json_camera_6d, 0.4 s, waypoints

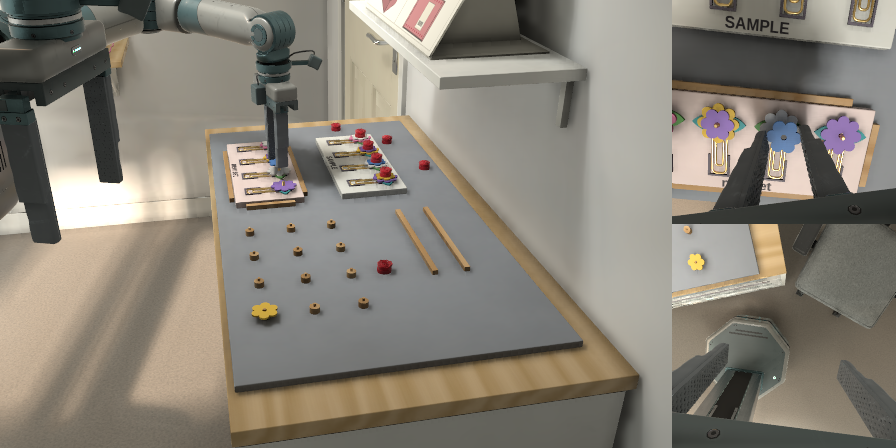R -260 -26 714, 0 89 46, -15 46 -88, 128. L -121 -138 1460, 0 89 46, 43 41 -80, 37. Base. Camera 616, -1 -89 -46
{"right": {"position": [-0.260, -0.026, 0.714], "rotation": [0.988, 0.067, -0.137, -0.152, 0.457, -0.877], "gripper": 0.128}, "left": {"position": [-0.121, -0.138, 1.460], "rotation": [0.903, -0.200, 0.380, 0.429, 0.412, -0.804], "gripper": 0.037}, "base": [0.000, 0.000, 0.000]}

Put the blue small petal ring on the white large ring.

{"right": {"position": [-0.260, -0.026, 0.714], "rotation": [0.988, 0.067, -0.136, -0.152, 0.457, -0.876], "gripper": 0.128}, "left": {"position": [-0.121, -0.137, 1.467], "rotation": [0.898, -0.210, 0.386, 0.439, 0.410, -0.799], "gripper": 0.033}, "base": [0.000, 0.000, 0.000]}
